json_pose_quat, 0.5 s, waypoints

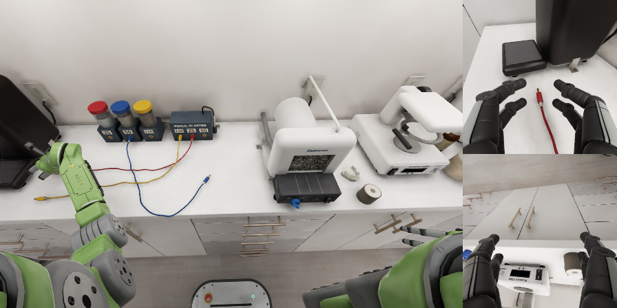R 252 -618 79, 44 -16 -88, 11 99 -13, 126, tips 18 -74 147, 18 74 147, -18 74 147, -18 -74 147. L 559 710 78, 27 80 -53, 95 -31 0, 43, tips 18 30 147, 18 -30 147, -18 -30 147, -18 30 147. Base. Camera 109 -2 676, 63 -2 -78, -3 -100 0
{"right": {"position": [0.252, -0.618, 0.079], "rotation": [0.228, 0.039, 0.970, -0.074], "gripper": 0.126, "thumb": [0.018, -0.074, 0.147], "index": [0.018, 0.074, 0.147], "middle": [-0.018, 0.074, 0.147], "ring": [-0.018, -0.074, 0.147]}, "left": {"position": [0.559, 0.710, 0.078], "rotation": [0.283, -0.708, -0.514, -0.393], "gripper": 0.043, "thumb": [0.018, 0.030, 0.147], "index": [0.018, -0.030, 0.147], "middle": [-0.018, -0.030, 0.147], "ring": [-0.018, 0.030, 0.147]}, "base": [0.000, 0.000, 0.000]}

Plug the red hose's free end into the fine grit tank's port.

{"right": {"rotation": [0.228, 0.039, 0.970, -0.073]}, "left": {"position": [0.560, 0.713, 0.071], "rotation": [0.285, -0.706, -0.517, -0.391], "gripper": 0.044, "middle": [-0.018, -0.031, 0.147], "ring": [-0.018, 0.030, 0.146]}}
